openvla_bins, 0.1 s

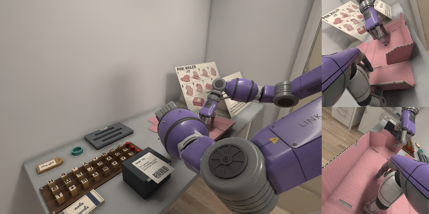R 238 106 854, 2 93 37, -69 28 -67, 46, tips 15 6 125, 15 90 126, 6 44 73, -10 40 65. L 83 147 703, 4 87 50, -34 48 -81, 27, tips 19 -18 106, 16 -77 108, 6 -44 74, -10 -40 66. Base. Camera 449, 1 -92 -39

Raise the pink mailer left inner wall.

128 128 128 128 128 128 139 128 128 128 128 128 128 128 128 128 128 128 128 128 128 128 128 128 128 83 128 128 128 128 128 128 128 128 128 128 128 128 128 128 128
